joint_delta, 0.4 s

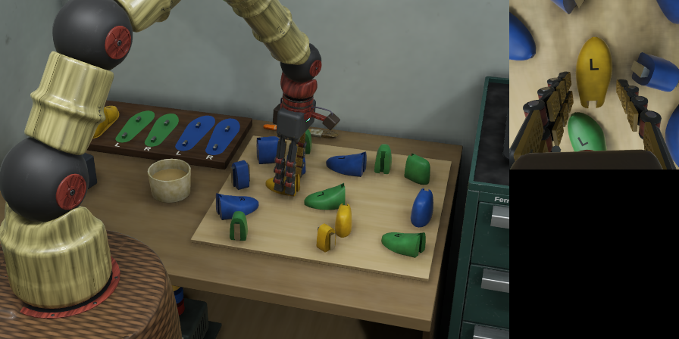R joints 23 34 31 75 6 41 -107, 629 -231 827, 0 7 -100, 98 -18 -1, 57. Torso joints 225. Base. Camera -886 -600 1822, 81 24 -53, 27 -96 -2

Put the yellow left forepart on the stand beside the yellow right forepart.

R502505504498506491493500 B500500500
